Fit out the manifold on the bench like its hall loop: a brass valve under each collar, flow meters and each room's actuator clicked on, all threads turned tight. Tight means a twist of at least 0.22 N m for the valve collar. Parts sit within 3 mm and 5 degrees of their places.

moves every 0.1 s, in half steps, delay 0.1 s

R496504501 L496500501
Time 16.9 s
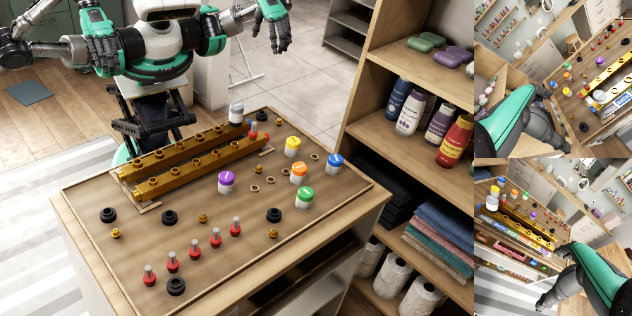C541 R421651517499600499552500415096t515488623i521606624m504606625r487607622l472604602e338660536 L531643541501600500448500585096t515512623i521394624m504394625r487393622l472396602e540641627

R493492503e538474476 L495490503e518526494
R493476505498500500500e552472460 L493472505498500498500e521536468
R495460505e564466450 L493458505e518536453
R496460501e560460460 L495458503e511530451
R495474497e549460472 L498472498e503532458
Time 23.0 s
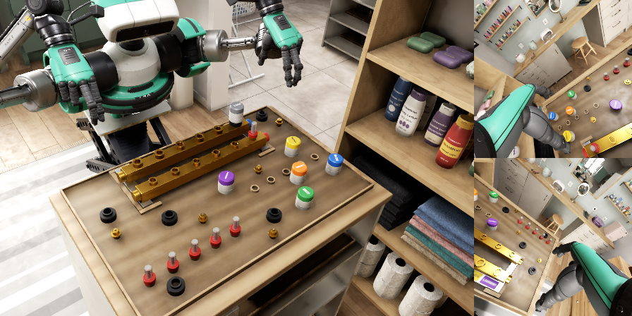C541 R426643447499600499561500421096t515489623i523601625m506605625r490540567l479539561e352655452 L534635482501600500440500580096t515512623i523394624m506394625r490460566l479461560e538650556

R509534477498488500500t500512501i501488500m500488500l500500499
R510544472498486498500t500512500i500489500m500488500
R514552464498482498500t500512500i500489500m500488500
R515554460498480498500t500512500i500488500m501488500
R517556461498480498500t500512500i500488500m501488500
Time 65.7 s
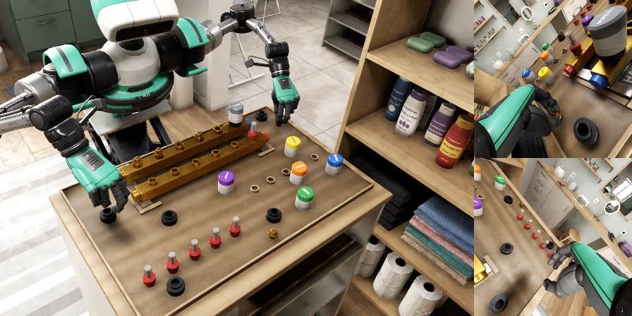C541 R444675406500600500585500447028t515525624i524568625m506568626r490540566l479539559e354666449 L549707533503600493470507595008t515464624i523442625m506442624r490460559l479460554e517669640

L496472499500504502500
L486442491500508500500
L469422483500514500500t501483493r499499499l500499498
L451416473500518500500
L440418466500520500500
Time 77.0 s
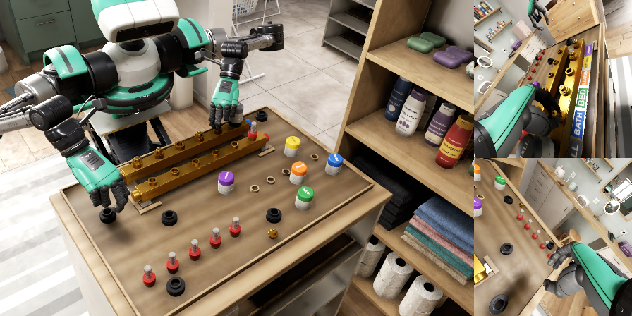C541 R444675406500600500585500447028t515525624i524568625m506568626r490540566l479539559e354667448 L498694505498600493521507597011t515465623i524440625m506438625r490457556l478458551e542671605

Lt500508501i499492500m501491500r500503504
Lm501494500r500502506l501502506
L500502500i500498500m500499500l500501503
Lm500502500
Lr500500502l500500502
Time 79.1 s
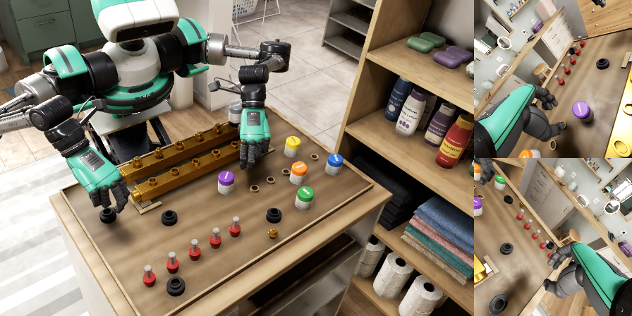C541 R444675406500600500585500447028t515525624i524568625m506568626r490540566l479539559e354667449 L519688455500600494493506600034t515478624i524429625m507429625r490460566l479460559e543667562

L545520395498482500500
L547524396498482498500
L544526399498482498500
L541530407498484498500
L534530417496486499500
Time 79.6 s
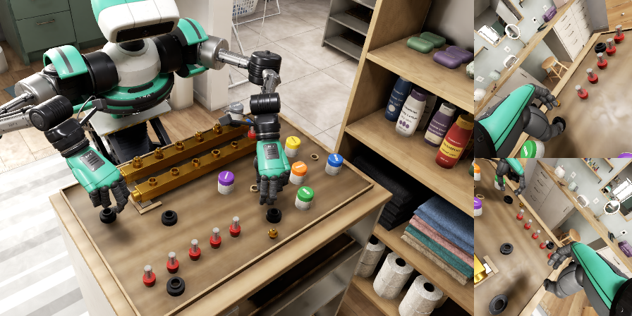C541 R444675406500600500585500447028t515525624i524568625m506568626r490540566l479539559e354667448 L529693429501600495478506597034t515478624i524429625m507429625r490460566l479460559e533666540

L531530433496488499500
L522528454498490498500
L514526472498492498500
L507520485
hold
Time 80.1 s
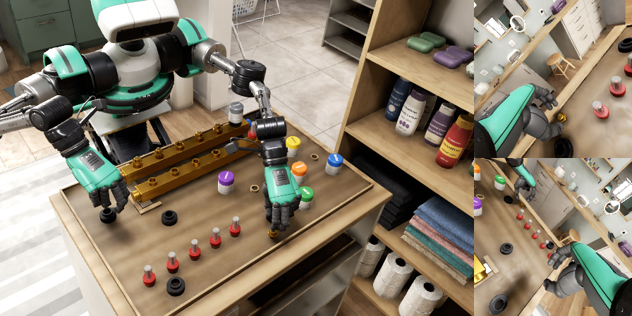C541 R444675406500600500585500447028t515525624i524568625m506568626r490540566l479539559e354667448 L535699416502600494470506595034t515478624i524429625m507429625r490460566l479460559e520667526

hold
hold
L500504502
hold
hold
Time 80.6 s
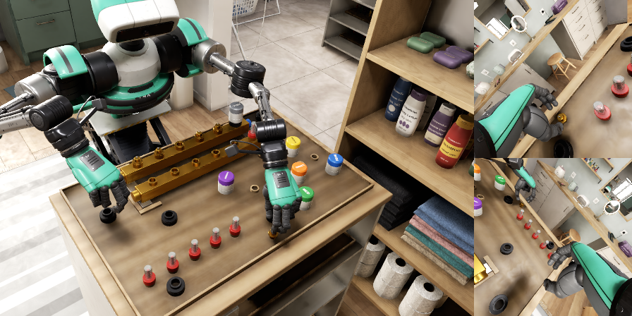C541 R444675406500600500585500447028t515525624i524568625m506568626r490540566l479539559e354667449 L535700415502600493470507595034t515478624i524429625m507429625r490460566l479460559e519668525

hold
L502510500
L504520499t500497500i500503500m500503500
L504526499t500491500i500509500m500508500
L502524500t500497500i500501500m500501500
L502518502t500490498i499504499m500504499r500500499l500500499
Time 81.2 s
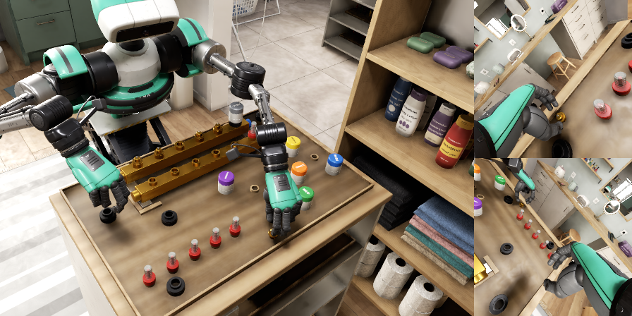C541 R444675406500600500585500447028t515525624i524568625m506568626r490540566l479539559e354667448 L535703415502600493470507595028t515475624i524432626m507432625r490460566l479460559e519669525

L500512502t500497500i500505500m500504500r500500501l500501500
L500508500t500497500i500505500
L500508500t500499501i500504500m500504500r500500501l500500501
L500508500t500493499i499503499m500503499r500500499l500500499
L498508502t500499500i500502500m500502500r500500499l501500500
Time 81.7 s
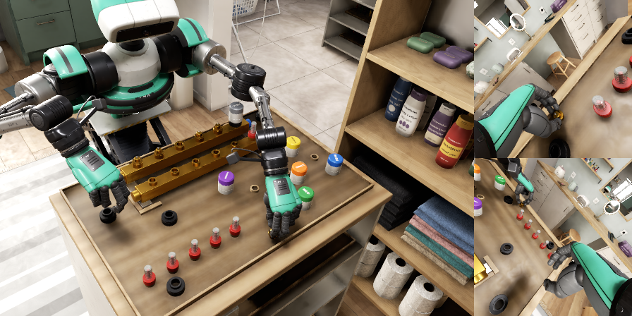C541 R444675406500600500585500447028t515525624i524568625m506568626r490540566l479539559e354667448 L536705415502600493470507595015t515468624i524438625m507438625r490460566l479461559e520671526

L500510502i500499500m499500500
L500512502t501494498i500503499m500503499r500500499
L500510500t501485495i499507498m500507497r500500497l500500498e498492500
Le498490500
Lt501485495i499507498m499507498r500500497l501500497
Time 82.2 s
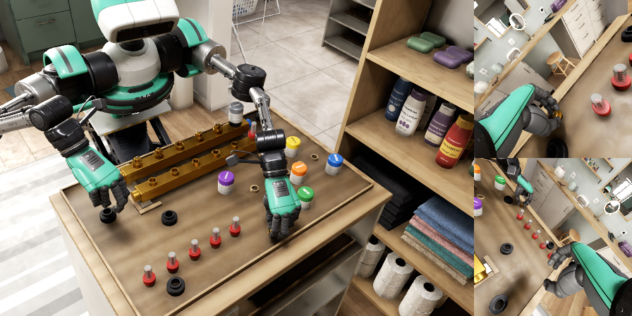C541 R444675406500600500585500447028t515525624i524568625m506568626r490540566l479539559e354667449 L536707415502600493470507595009t516465623i524441625m506440624r490460565l479461559e520671526

Lt501484494m499507497r500500497l501499497
Lt502483494i498508497m499508497
Lr500500497l500500498
Lt502482494i498509497m500509497r500500497l500500498
L497494503l500500498
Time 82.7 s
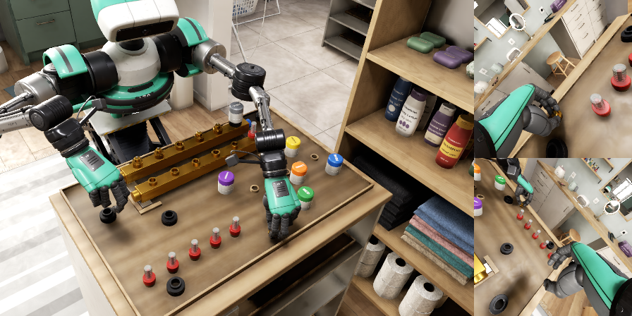C541 R444675406500600500585500447028t515525624i524568625m506568626r490540566l479539559e354666449 L535707415502600493470507595008t516463623i523441625m505441624r490460560l479460555e520671526

L492472509
L476454526500502500500t501483493r499499498l500499498
L452446551500504500500
L436454570500506500500e556478563
L428462578500506500500t500483493r500498499l500499499e550478562
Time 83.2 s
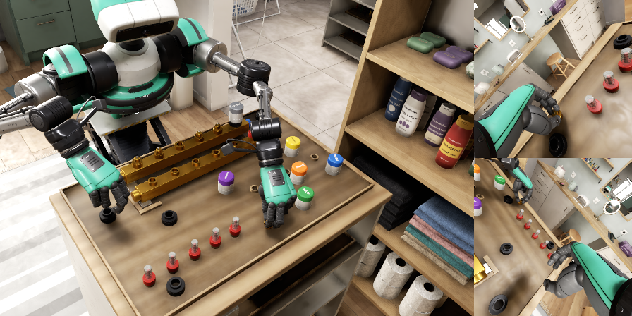C541 R444676406500600500585500447028t515525624i524568625m506568626r490540566l479539559e354666449 L531700420502600493471507595007t516463624i523441625m506441625r490459557l479460552e525668531

L425470580502506500500e541482558
L421472579502506500500e532484552
L421476581502506502500e526484549
L421476581502506502500
L423478582502506500500
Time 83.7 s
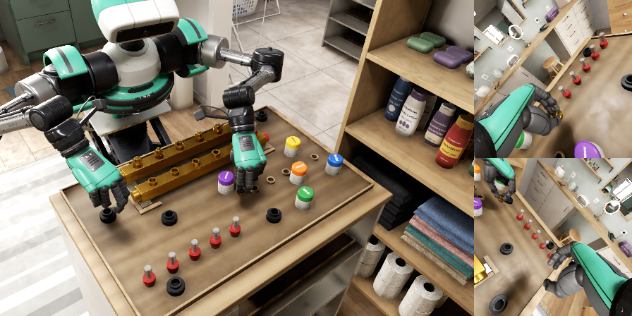C541 R444675406500600500585500447028t515525624i524568625m506568626r490540566l479539559e354667448 L513692440502600492475508597007t516463623i523441625m506441625r490458556l478459551e536665545

L421482581502506500500
L421484581502506500500e510482529
L421486581502508500500e507480524
L421488581502508500500e506478522
L421492581
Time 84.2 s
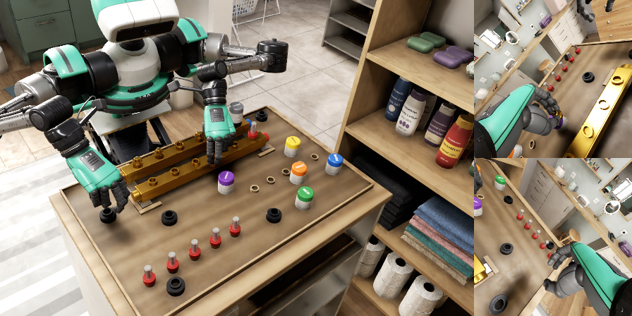C541 R444675406500600500585500447028t515525624i524568625m506568626r490540566l479539559e354666449 L494686460502600492480508598007t516463623i523441625m506441625r490458556l478459551e540662554

L424494578502506502500
L429500575502506500500
L437506564502506500500t499484494m500509496r500499500
L448512552
L464516535e497488497
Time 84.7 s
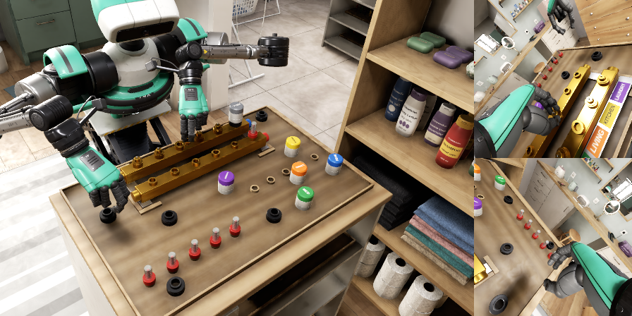C541 R444675406500600500585500447028t515525624i524568625m506568626r490540566l479539559e354667449 L476685479502600492485508599007t516463623i523441625m506441625r490457556l478459551e540660556

L481520520502502500500
L492516509
hold
hold
L500502500
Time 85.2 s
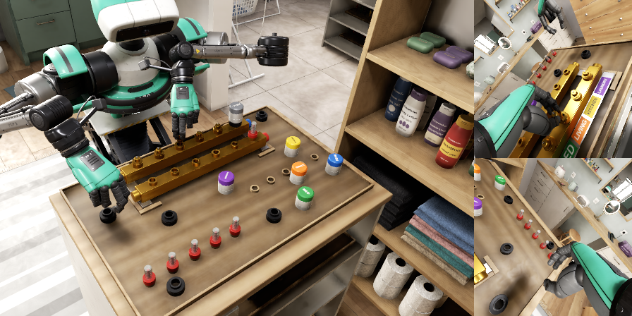C541 R444675406500600500585500447028t515525624i524568625m506568626r490540566l479539559e354667449 L471689484501600493487507599007t515463624i523441625m506441625r490457556l478459551e540659556

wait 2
L498506500
L496512499
L496514499
L498514500
L498516500
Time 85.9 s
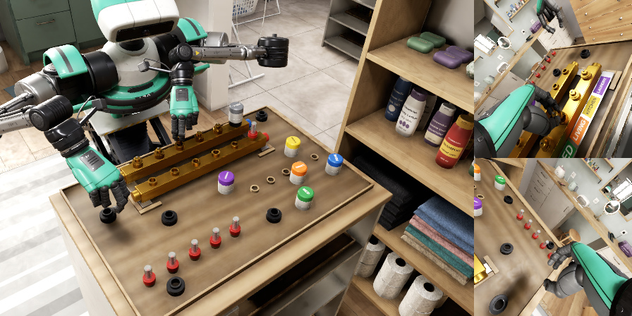C541 R444675406500600500585500447028t515525624i524568625m506568626r490540566l479539559e354666449 L471690484501600493487507599007t515463624i523441625m506441625r490457556l478459551e540660556

L500516502
L500514502
hold
hold
L500510498
L500508498
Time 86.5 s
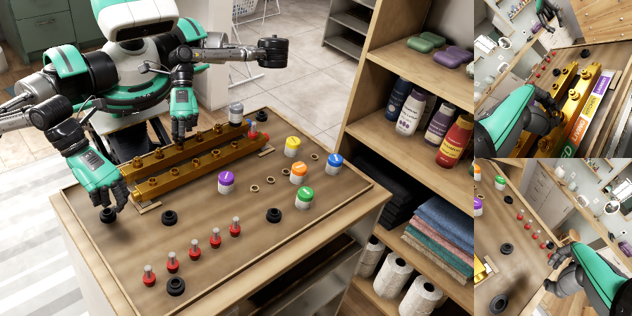C541 R444675406500600500585500447028t515525624i524568625m506568626r490540566l479539559e354666449 L471691484501600492486508599007t515463624i523442625m506441625r490457556l478459551e540661556

L502506498
L504506501
L502506502
L499506504
L497504505
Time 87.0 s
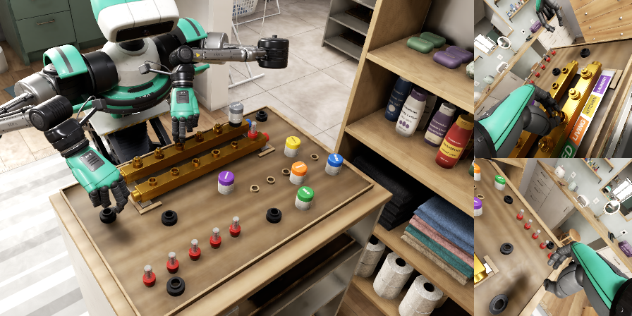C541 R444676406500600500585500447028t515525624i524568625m506568626r490540566l479539559e354667449 L471691484501600493487507599007t515463624i523442625m506441625r490457556l478459551e540661556

L495504505
hold
L494504501
L494504499
hold
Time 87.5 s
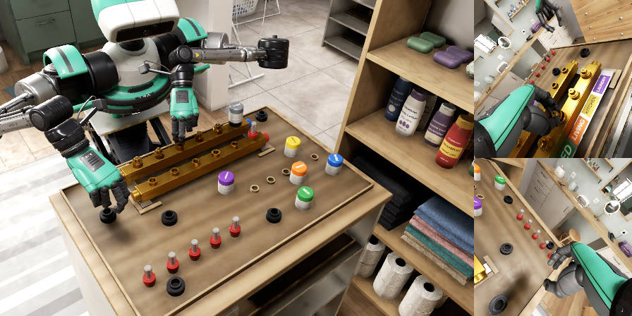C541 R444675406500600500585500447028t515525624i524568625m506568626r490540566l479539559e354666449 L471692484501600493486507599007t515463624i523442625m506441625r490457556l478459551e540661556

L497502497
L498502498
L500504498
L502504498
L500502500
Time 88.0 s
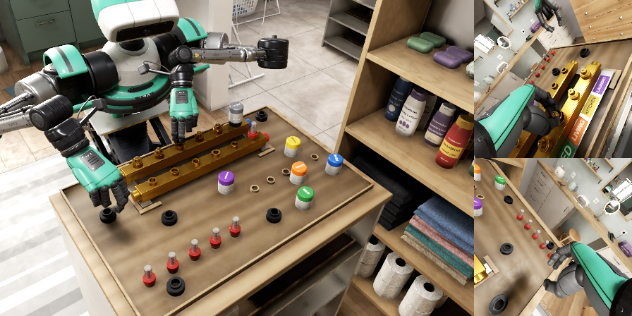C541 R444675406500600500585500447028t515525624i524568625m506568626r490540566l479539559e354666449 L471692484501600493487507599007t514464624i523442625m506441624r490457556l478459551e540661555

L500504502
L498506502
L498510502
Lt502483494
hold
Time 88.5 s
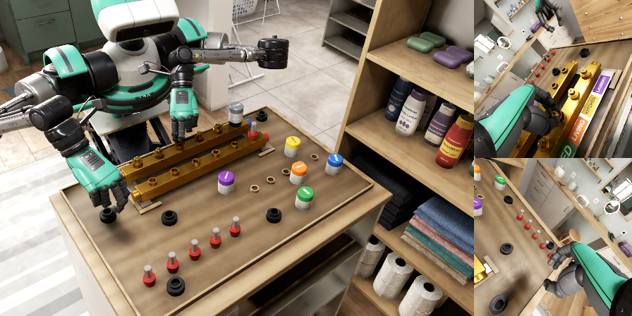C541 R444675406500600500585500447028t515525624i524568625m506568626r490540566l479539559e354666449 L471692484501600493486507599007t514464624i523442625m506441625r490457556l478459551e540661555

hold
L500514502t503476490i498512495m499513494
L500520502t503475488i498513494m499513493
L500526502t503474488
L500528500t503475489
L500536500
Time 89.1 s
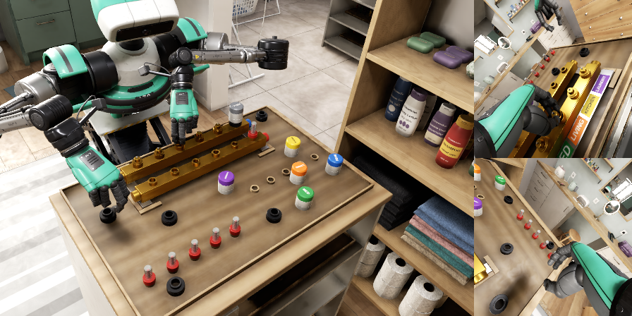C541 R444675406500600500585500447028t515525624i524568625m506568626r490540566l479539559e354666449 L471693484501600492487508599006t515463623i524443624m505441624r490457556l478459551e540662556

L500540500
Lt504474488i497511496m501512495
L500534500
hold
hold
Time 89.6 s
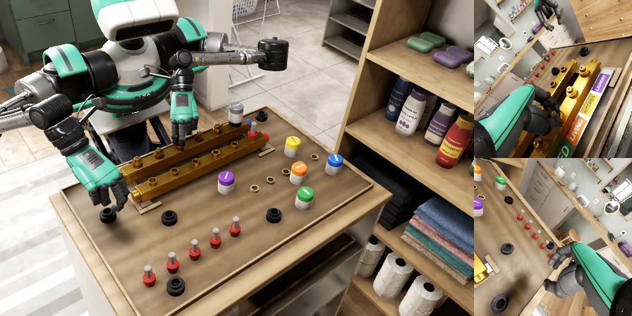C541 R444675407500600500585500447028t515525624i524568625m506568626r490540566l479539559e354666449 L471695484501600491486509599006t515463623i524443624m505441624r490457556l478459551e540663556

hold
L498520500
L498508500e498488498
L498502500
L498498500
hold
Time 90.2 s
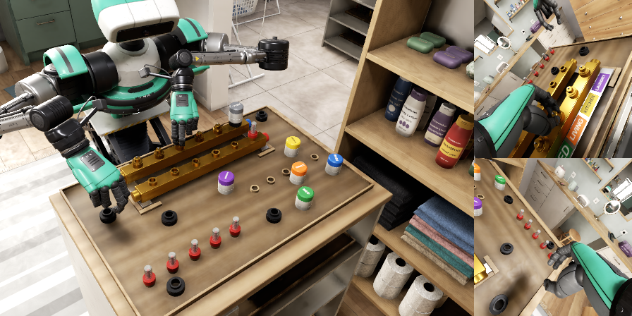C541 R444676406500600500585500447028t515525624i524568625m506568626r490540566l479539559e354667448 L471694484501600493487507599006t515463623i523443624m506441624r490457556l478459551e540662556

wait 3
L498500500t503480492i498509497m499510496
Lt501493498i499503499m500504499
Lt500501500i500499500m500499500
L500496500m501500500
L501476504m501499500
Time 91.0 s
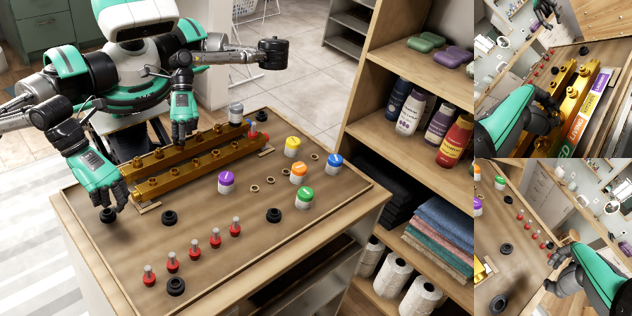C541 R444675406500600500585500447028t515525624i524568625m506568626r490540566l479539559e354667449 L471694484501600493487507599008t515464624i523442625m506440625r490457556l478459551e540661556

L508452510500502500500t500501500i500499500m500499500
L532442532500506500500t500505500i500495500m500495500r500501501l500500501
L556444553502510500500t500512501i500488501m500489500r500502503l500501503
L573452569502510500500t500517501i500484501m500485500r500501503l501503504
L578460574502512500500t500518500i500483500m500484500r500502506l501502505e515508622
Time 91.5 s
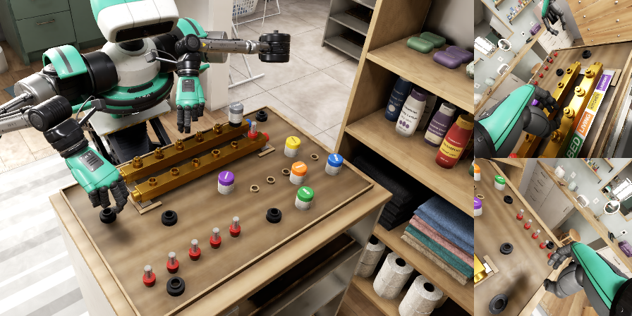C541 R444675406500600500585500447028t515525624i524568625m506568626r490540566l479539559e354667449 L476683489501600493490507599020t515469624i523436625m506434625r490458557l478459552e543660565

L580470577504512501500i500489500m500490500r500501505l500501503e507514630
L582476577504512501500t500507500r500500504l500500502e494520630
L583480577504512501500r500500502l500500502e482518629
L583488579504510499500r500500502
L583494577502510498500l501500502
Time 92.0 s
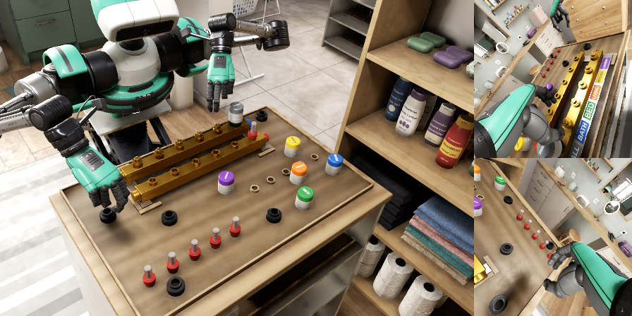C541 R444675406500600500585500447028t515525624i524568625m506568626r490540566l479539559e354666449 L497675508500600495500505600054t515488624i524419626m506419625r490459564l478461557e544664597

L583500577502512498500r500500502
L583510577502512500500l500500501
L582520577504512501500l500500501
L580536575504510499500
L575550569504510499500e439508566
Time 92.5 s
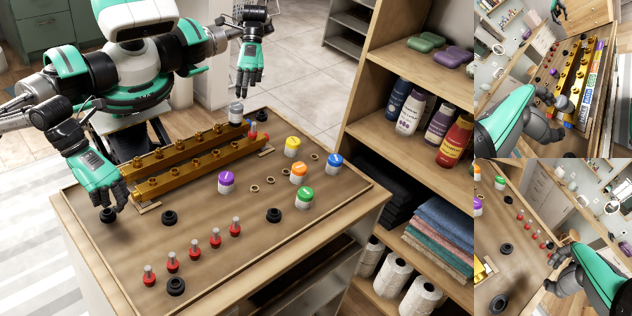C541 R444675406500600500585500447028t515525624i524568625m506568626r490540566l479539559e354667449 L518675527499600497509503599054t515488624i523419626m506419625r490459566l479461559e530668627

L563566559502510498500e443510553
L549576546502512498500
L532578530502510498500
L521572517502508498500
L509558508
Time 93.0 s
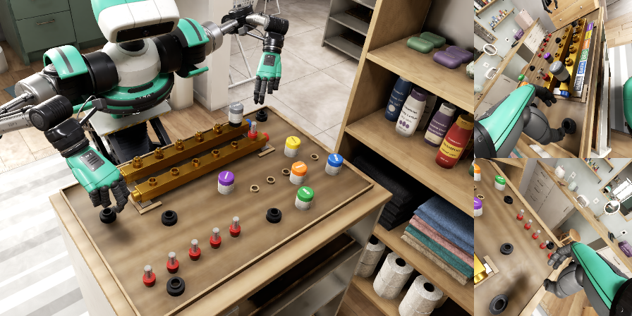C541 R444675406500600500585500447028t515525624i524568625m506568626r490540566l479539559e354667448 L533691540499600499518501598054t515488624i523419626m506419625r490459566l479461560e516670640

L503542505502504498500
L500524502
hold
hold
hold
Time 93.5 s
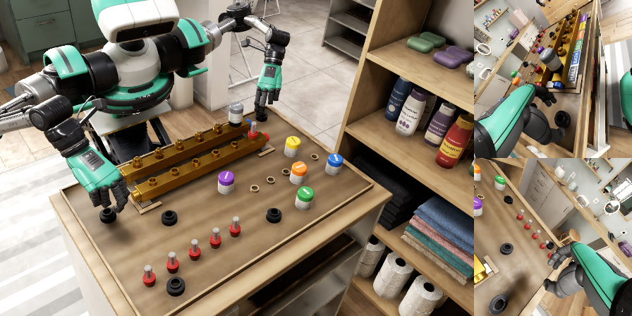C541 R444675406500600500585500447028t515525624i524568625m506568626r490540566l479539559e354667448 L534700541500600500521500598054t515488624i523419626m506419625r490459566l479461560e514669642

hold
L504514501
L506526501
L506536501
L504538501t500497500i500503500m500503500
L504534501498500500500t500491500i500508500m500508500
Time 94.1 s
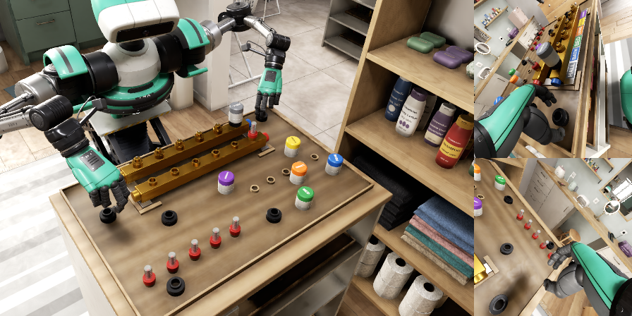C541 R444675406500600500585500447028t515525624i524568625m506568626r490540566l479539559e354667448 L535705541500600500521500598054t515488624i523419626m506419625r490459566l479461560e514669642

L502528502t500488500i500512500m500512500
L500516502t500489500i500512500m500512500
Lt500491500i500506500m500505500
Lt501498499i500502499m500501499
L500504500t501491497i499504498m500503498r500500498l500499498
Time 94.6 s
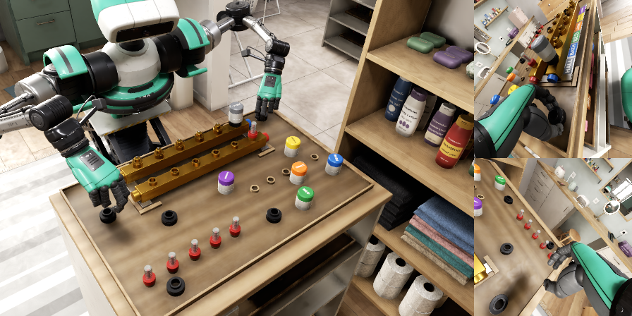C541 R444675406500600500585500447028t515525624i524568625m506568626r490540566l479539559e354667448 L535709542500600500521500598034t514479625i524430626m506430626r490459566l479461560e513668643

Lt502485496i499508498m500507497r500500497l501500497
Lt502483496i499509498l501500497
Li499510498m500507498r500500497l501499497
Lt501483497r500500497l501500498
Ll500500498
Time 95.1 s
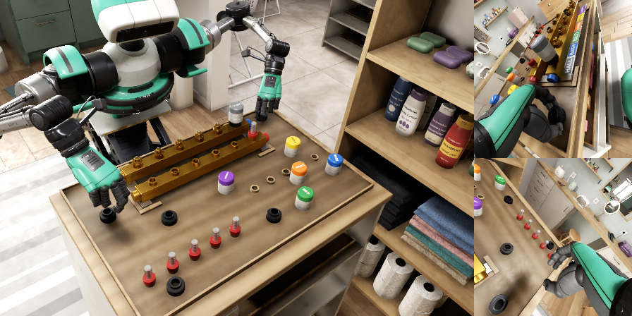C541 R444675406500600500585500447028t515525624i524568625m506568626r490540566l479539559e354667448 L535709542500600500521500598033t515478624i524430625m506430625r490459562l479460556e513668643

Lr500500497l500500498
hold
L500490500500498500500r500500497l500499498
L498464498500494500500e507508495
L495434495500488500500r499499498l500499498
